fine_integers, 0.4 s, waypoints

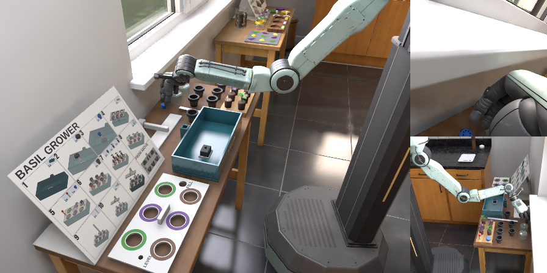R 771 -140 49, 26 -4 -97, 25 -96 10, 28, tips 20 34 148, 31 81 150, 8 81 149, -14 48 79. Base. Camera 539 1018 730, 5 -80 -60, -100 -5 -1
77124,-14030,4933,30179,4007,3903,2841,1985,3366,14808,3060,8091,14964,793,8144,14938,-1388,4847,7917,0,0,0

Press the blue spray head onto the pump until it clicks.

78219,-14198,2450,30178,4001,3906,3301,1983,3002,14828,3058,8184,14987,792,8219,14964,-1335,4812,7992,-1,0,0
